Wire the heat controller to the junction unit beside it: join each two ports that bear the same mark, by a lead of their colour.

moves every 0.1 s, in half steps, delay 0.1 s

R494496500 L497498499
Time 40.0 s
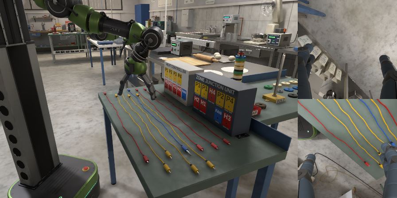C521 R488568448500600500595500469126t500425646i512574647m488574647e424481455 L459568681500600500405500531126t500575645i512426647m488426647e414518614

hold
hold
hold
R491498499
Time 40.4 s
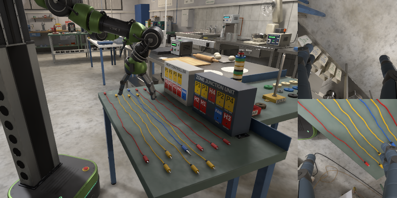C521 R488568448500600500595500469126t500425646i512574647m488574647e425480455 L459568681500600500405500531126t500575645i512426647m488426647e414518615

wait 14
R494492500 L497492499
R494478500e498488501 L497480499e503480501
R494460500e496476501 L497460499e503464501
R493442498e498456501 L497442499e503450501
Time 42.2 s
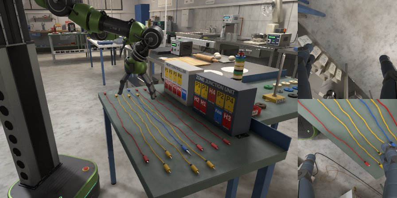C521 R488566448500600500595500469126t500425646i512574647m488574647e425480455 L459567681500600500405500531126t500575645i512426647m488426647e414518615

R491432499e502442499 L495432498e503444501
R491430499e504434499 L495432498e503440501
R491434499e502434499 L497438497e503438501
R491440499e500440500 L497442499e503438501
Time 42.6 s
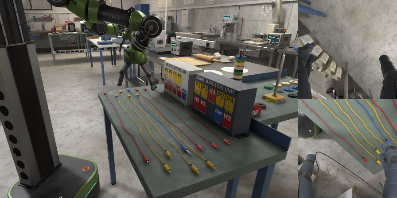C521 R488556448499600500595501469126t500425646i512574647m488574647e424473455 L459556681500600500405500531126t500575645i512426647m488426647e414509615

R491448499e500442500 L499450498e503438501
R492464501e502452499 L497464499e503454501
Re503470501 L497482499
hold
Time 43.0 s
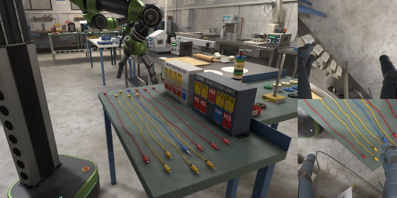C521 R488549448500600500595500469126t500425646i512574647m488574647e424463455 L459549681500600500405500531126t500575645i512426647m488426647e414500615

hold
hold
hold
hold
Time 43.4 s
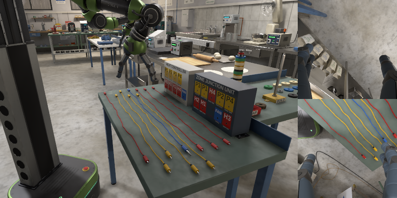C521 R488549448500600500595500469126t500425646i512574647m488574647e424462455 L459549681500600500405500531126t500575645i512426647m488426647e414499615

R494514489498500494500t500505500i500495500m500495500 L514508486505504496500t500495500i500505500m500505500
R495534481496502489500t500512500i500488500m500488500 L534520475507506491500t500488500i500512500m500512500
R495560468493502481500i500489500m500489500 L561536457512512487500t500488500i500512500m500512500
R495576457491502476500t500511499i500490499m500490499 L577546442515514482500t500489500i500511500m500511500
R489584453490502472500t500511499i500490499m500490499 L587554424516514479500t500489500i500511500m500511500
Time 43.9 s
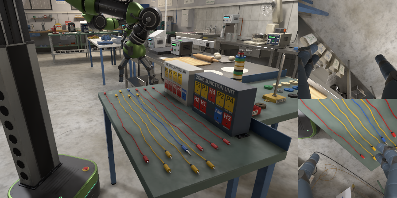C521 R488553446504600498595495468111t500435646i512563647m488563647e422467454 L464552678503600503406502534111t500565646i512437647m488437647e414500612

R482586449488502472500t500511500i500489500m500489500 L587556411515512476500t500489500i500511500m500511500
R464582453490500478500t500512500i500488500m500488500 L576558398510508480500t500489500i500511500m500511500
R448578457490500484500t500513497i500487497m500487497 L563558386505506483500t500489499i500511498m500511498
R431574461490500491500t500512493i500488493m500488493 L549558376502502487500t500489494i500511493m500511493
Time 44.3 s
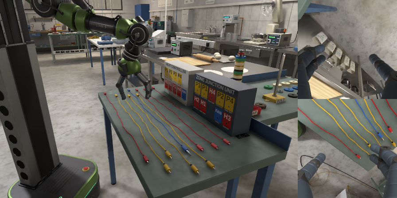C521 R487567438519598492593480468085t500448645i512551647m488551647e411483453 L478561665515598511409510541085t500552646i512450647m488450647e414504602

R421570465492500495500t500513486i500487486m500487486 L539556371500500487500t500488489i500512488m500512488
R412566468492500496500t500512487i500488487m500488487 L529556368498498490500t500488485i500512486m500512486
R408562469492500496500t500511491i500489491m500489491 L520556365497498491500t500489489i500511490m500511490
R401558472491500499500t500510496i500490496m500490496 L509556365497498492500t500489494i500511495m500511495
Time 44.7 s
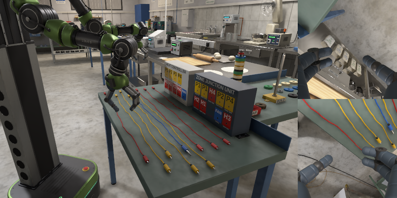C521 R476579431523597487592474470050t500466633i512533634m488533634e398496454 L486571645522597512410515541054t500536636i512466635m488466635e412508593

R395554474491500499500i500494499m500494499 L502554363497498492500t500490498i500510499m500510499
R390548478491500499500t500505500i500495500m500495500 L494554364498496494500t500494500i500505500m500505500
R384544480491500499500t500505500i500495500m500495500 L485554363498496494500t500495500i500505500m500505500
R380536486491500499500t500506498i500496499m500496499 L473554365497494497500t500494497i500504498m500504498
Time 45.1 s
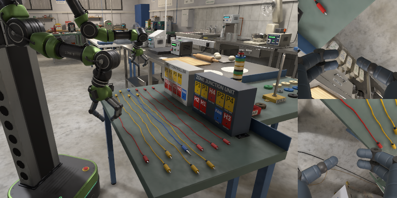C521 R459589427524596483592472471032t500475629i512524630m488524630e382507456 L488580623526596511410519540030t500524630i512477631m488477631e407512584

R374530488492500501500t500502500i500498500m500498500 L462554371497494499500t500497500i500502500m500502500
R371522495493500505500t500506497i500495498m500495498 L448550379498492505500t500494497i500504498m500504498
R370516500495502508500t500499501i500499501m500499501 L437546391499492509500t500501501i500500501m500500501
R381510505495502510500t500499501i500500501m500500501 L435538409500492511500
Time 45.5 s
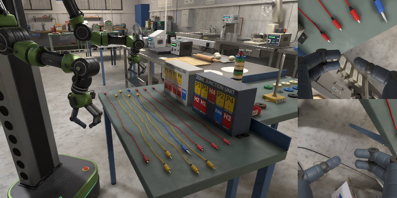C521 R439594425523595479592471472022t500480628i512520630m488520630e363515460 L483589601526596511409520536022t500519628i512481630m488481630e400515577

R398506505 L441530425501494508500
R421502505498502505500 L453522445500496506500
R444500503 L465514462
R467498503499502503500 L479508478499498503500
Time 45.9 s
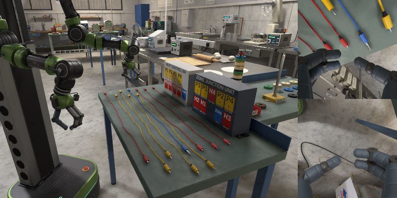C521 R422596426519595477593474472023t500479629i512519631m488519631e349518465 L473595587521597513407515533023t500521629i512480631m488480631e394516574

R484498502499500503500 L490504491
hold
L498500501
hold
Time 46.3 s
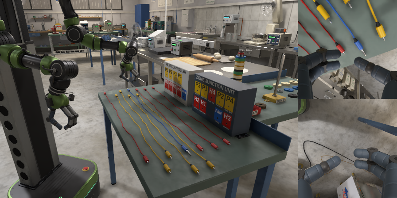C521 R417596426518595476593476472023t500479629i512519631m488519631e346518466 L470596585519597513406514532024t500521629i512480631m488480631e393517573

hold
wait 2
L496498499
hold
hold
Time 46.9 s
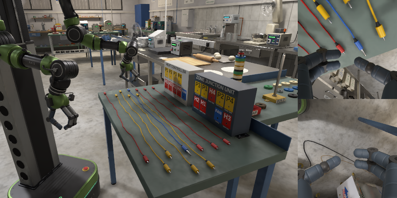C521 R417596426518595476593476472023t500479629i512519631m488519631e346518466 L470596585519597513406514532024t500521629i512480631m488480631e393517573

L498498501
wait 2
L498498501 B501498502
B506492510
B513482521
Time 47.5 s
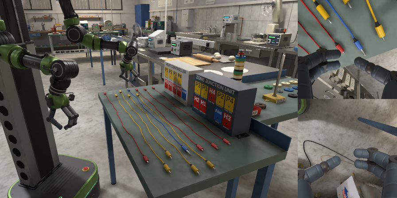C521 R418595426518595476593476472023t500479629i512519631m488519631e346518466 L470596585519597513406514532024t500521629i512480631m488480631e392517573

R499502496 B520472532
B526463542
B532457551
B537451558
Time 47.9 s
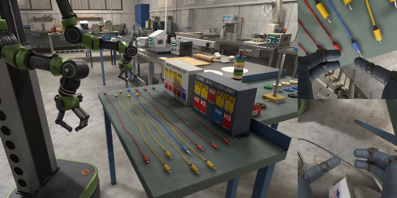C521 R432595420520595478595476482023t500479629i512519631m488519631e355518455 L468596584518597514404514522024t500521629i512480631m488480631e392517566

B540447562
B542445565
B543445566
B542447565
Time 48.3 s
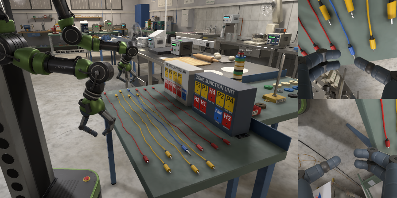C521 R460596413524595482597476499023t500479629i512519631m488519631e377518434 L466596580515597518401514505024t500521629i512480631m488480631e394517550

B539449562
B535453557
B531458549
B525466540
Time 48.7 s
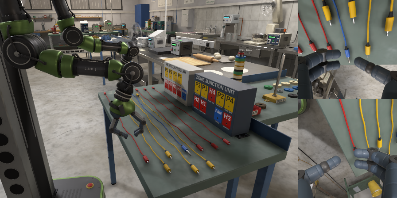C521 R487596411526596486596476516023t500479629i512519631m488519631e402518418 L465596577512597520402514487024t500521629i512480631m488480631e399517535

B519474530
B512484520
B506492509
B506497504
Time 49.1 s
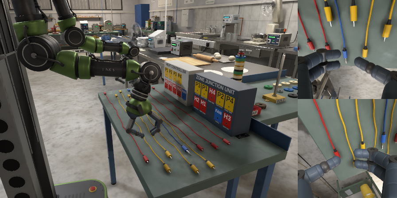C521 R500596412527596488594476523023t500479629i512519631m488519631e417518411 L464596576510597521403514480024t500521629i512480631m488480631e402517527

B514495506
B526490512
B538485517
B547482521
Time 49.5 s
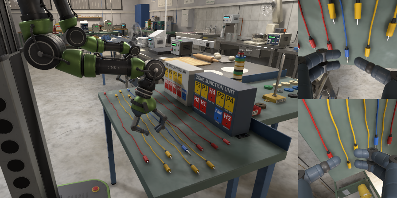C521 R506595415529595489593475525023t500479629i512519631m488519631e424518411 L467596578510597521404515477024t500521629i512480631m488480631e407517527

R511506496 B553480523
B555479524
B555480525
B553481525
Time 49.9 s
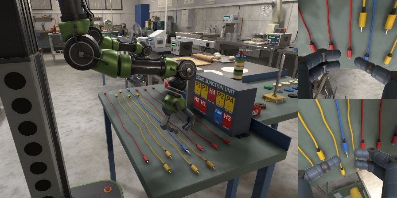C521 R535596420528596491592476531023t500479629i512519631m488519631e449518411 L485596580508597522405514471024t500521629i512480631m488480631e425517525

B549482523
B542484519
B533488515
B523492510
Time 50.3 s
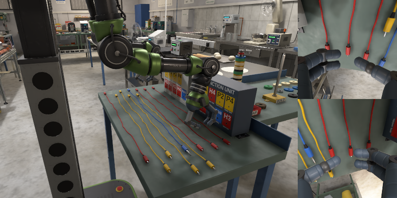C521 R557596427529595492590476537023t500479629i512519631m488519631e473518413 L497596584507597522407514465024t500521629i512480631m488480631e442517525

B512495505
hold
hold
hold
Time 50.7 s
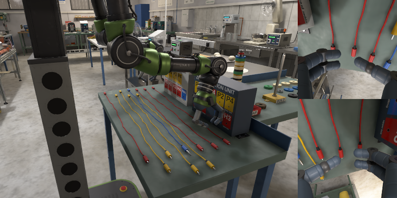C521 R562596429529595493589476538023t500479629i512519631m488519631e480518413 L500596584506597522408514464024t500521629i512480631m488480631e447517525

hold
hold
hold
hold
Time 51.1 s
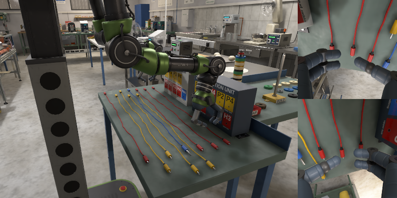C521 R561596429529595493589476538023t500479629i512519631m488519631e481518414 L499596585506597522408514464024t500521629i512480631m488480631e447517526

hold
hold
hold
hold
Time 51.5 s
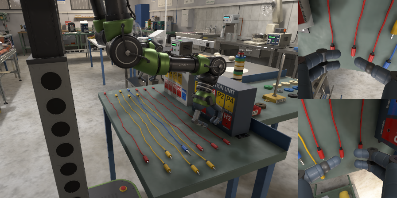C521 R561595429529595493589476538023t500479629i512519631m488519631e481518413 L499596584507597522408514464024t500521629i512480631m488480631e447517526

hold
R497510492 L519508510502500495500
R499520485501500497500 L535518521505500490500
R531534493 L554530532505500485500
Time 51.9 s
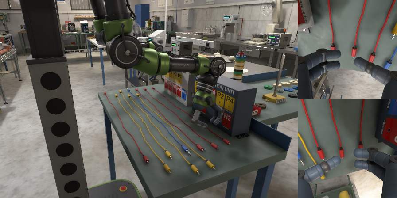C521 R561596429529595493589476538023t500479629i512519631m488519631e481518413 L501597585508597523408515464024t500521629i512480631m488480631e448517526

R568540505 L557536535505500485500
R587538518501502497500 L546536528504502488500
R580530520 L532530518505502490500
R550518514
